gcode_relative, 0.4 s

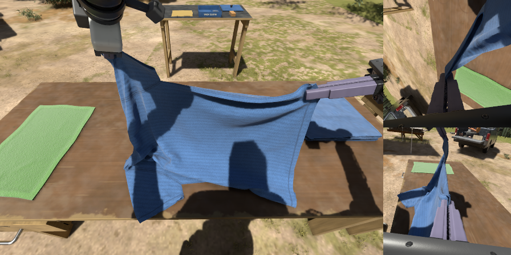R 476 -294 1123, 25 89 -38, 96 -28 -1, 3. L 576 218 1178, 57 41 -71, -74 -12 -66, 3. Base. Head 0 49. Camera 148 0 1366, 66 0 -75, 0 -100 0

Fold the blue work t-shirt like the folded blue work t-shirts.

T1 G91 G1 X43.2 Y-3.0 Z-19.9 A-1.1 B0.1 C-0.5 S0.0
T2 G91 G1 X26.9 Y-5.2 Z-21.6 A0.0 B0.0 C0.0 S0.0
